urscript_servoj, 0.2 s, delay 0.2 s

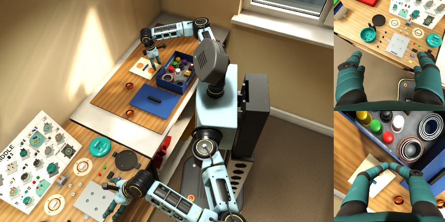R joints 65 81 -71 94 -97 94 84, 408 -478 134, -15 -7 -99, -33 94 -2, 0, tips 19 -8 131, 19 8 131, -19 46 131, -19 -46 131. L joints 84 115 -67 136 -94 67 -60, 403 417 312, 61 5 -79, 9 -100 0, 112, tips 19 66 131, 19 -66 131, -19 -66 131, -19 66 131. Torso joints 717. Base. Camera 82 680 1316, 14 -56 -82, -99 -15 -7
servoj([1.1278, 1.4064, -1.2324, 1.6397, -1.6863, 1.6384, 1.4636]) # right
rq_move(255) # right
set_thumb([0.019, -0.008, 0.131]) # right
set_index([0.019, 0.008, 0.131]) # right
set_middle([-0.019, 0.046, 0.131]) # right
set_ring([-0.019, -0.046, 0.131]) # right
servoj([1.4637, 2.0009, -1.1698, 2.3704, -1.6374, 1.1640, -1.0418]) # left
rq_move(0) # left
set_thumb([0.019, 0.066, 0.131]) # left
set_index([0.019, -0.066, 0.131]) # left
set_middle([-0.019, -0.066, 0.131]) # left
set_ring([-0.019, 0.066, 0.131]) # left
set_torso([0.717])
set_base([0.000, 0.000, 0.0000])

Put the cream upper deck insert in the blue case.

servoj([1.1292, 1.3463, -1.2227, 1.5096, -1.7586, 1.5286, 1.0641]) # right
rq_move(254) # right
set_thumb([0.019, -0.008, 0.132]) # right
set_index([0.019, 0.008, 0.132]) # right
set_base([0.000, 0.000, 0.0004])
